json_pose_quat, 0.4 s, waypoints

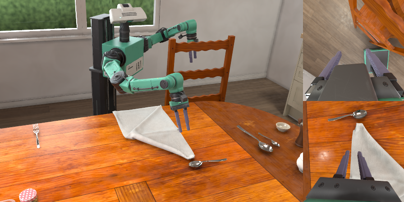R 608 -425 828, 35 -18 -92, -77 -61 -18, 26. L 404 329 916, 17 5 -99, 0 -100 -5, 80. Camera 937 -1568 1552, -36 82 -45, 91 42 4
{"right": {"position": [0.608, -0.425, 0.828], "rotation": [0.001, 0.874, -0.443, 0.202], "gripper": 0.026}, "left": {"position": [0.404, 0.329, 0.916], "rotation": [0.023, -0.996, 0.000, -0.083], "gripper": 0.080}}

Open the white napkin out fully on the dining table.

{"right": {"position": [0.495, -0.301, 0.832], "rotation": [-0.001, 0.827, -0.563, 0.003]}}
